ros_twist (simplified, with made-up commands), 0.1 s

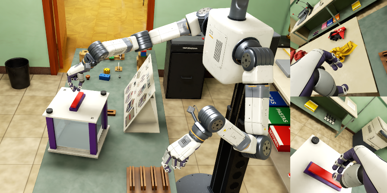R 739 -134 308, 0 0 -100, 90 -44 0, 3, tips 15 38 124, 24 56 125, 6 56 125, -10 40 66, -22 39 59. L 465 425 282, 0 0 -100, -100 -9 0, 44, tips 15 -17 124, 23 -76 125, 6 -76 125, -10 -40 66, -21 -39 59. Base. Camera 868 1205 1134, -28 -79 -54, -95 30 5

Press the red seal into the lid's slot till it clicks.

right_twist: {linear: {x: -0.003, y: 0.001, z: -0.056}, angular: {x: 0.00, y: 0.00, z: 0.00}}
right_gripper: {position: 0.003}
right_thumb: {thumb_x: 0.000, thumb_y: 0.000, thumb_z: 0.000}
right_index: {index_x: 0.000, index_y: 0.000, index_z: 0.000}
right_middle: {middle_x: 0.000, middle_y: 0.000, middle_z: 0.000}
right_ring: {ring_x: 0.000, ring_y: 0.000, ring_z: 0.000}
right_little: {little_x: 0.000, little_y: 0.000, little_z: 0.000}
left_twist: {linear: {x: 0.000, y: 0.000, z: 0.000}, angular: {x: 0.00, y: 0.00, z: 0.00}}
left_gripper: {position: 0.044}
left_thumb: {thumb_x: 0.000, thumb_y: 0.000, thumb_z: 0.000}
left_index: {index_x: 0.000, index_y: 0.000, index_z: 0.000}
left_middle: {middle_x: 0.000, middle_y: 0.000, middle_z: 0.000}
left_ring: {ring_x: 0.000, ring_y: 0.000, ring_z: 0.000}
left_little: {little_x: 0.000, little_y: 0.000, little_z: 0.000}
cmd_vel: {linear: {x: 0.000, y: 0.000}, angular: {z: 0.00}}
